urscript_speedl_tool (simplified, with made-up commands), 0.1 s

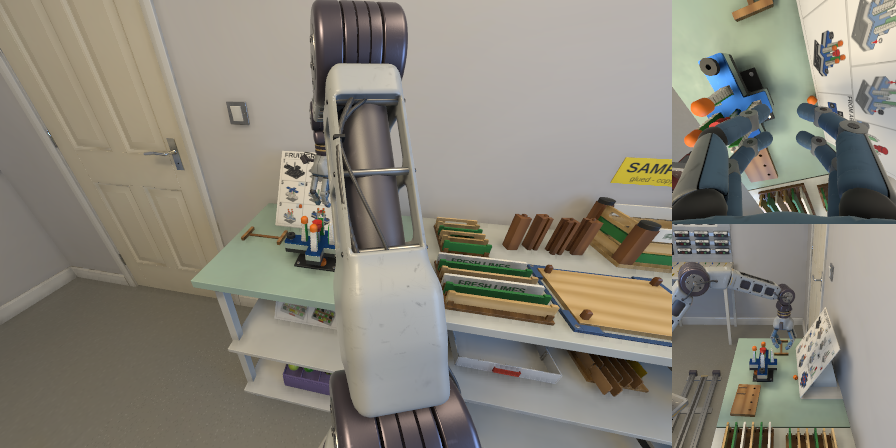R -31 336 717, 1 100 -1, 47 1 88, 29, tips 19 -23 146, 18 23 147, -18 22 146, -18 -22 147. Base. Head -52 31. Camera 511, 0 51 86, 100 0 0

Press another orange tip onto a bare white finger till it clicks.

speedl(in_tool([-0.027, 0.069, 0.012, -0.01, -0.07, -1.34]), a=5)
rq_move(197)
set_thumb([0.000, 0.000, 0.000])
set_index([0.000, 0.000, 0.000])
set_middle([0.000, 0.000, 0.000])
set_ring([0.000, 0.000, 0.000])
set_base([0.000, 0.000, 0.00])
set_head([0.00, 0.00])
